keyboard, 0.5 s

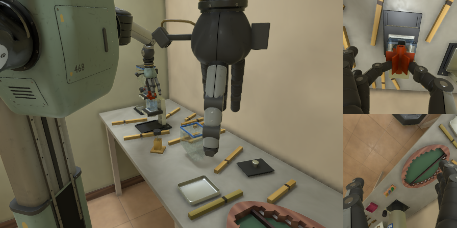R 64 140 322, 0 100 0, 28 0 96, 126, tips 0 -75 145, 23 74 147, 0 74 147, -23 74 147. L -140 409 1406, 1 100 0, -48 0 87, 25, tips 0 23 145, 23 -78 145, 0 -19 146, -23 -78 145. Base. Camera 1441, -1 38 93, 100 4 0

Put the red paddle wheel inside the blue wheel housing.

L> a4 f11 s1 i2 j1 x15
